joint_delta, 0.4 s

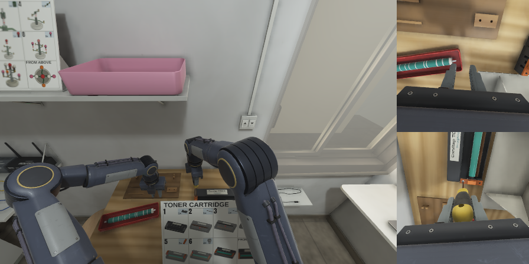R joints -45 52 -27 82 3 58 102, 494 12 212, -1 0 -100, -98 -20 1, 32. L joints 35 50 47 104 -66 62 -133, 464 213 128, 0 0 -100, 1 -100 0, 26. Torso joints 591. Base. Camera 60 1 821, 81 0 -59, 0 -100 0

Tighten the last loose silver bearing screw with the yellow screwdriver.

R491493492501501502522468 L500500500501500500500500 B500500500
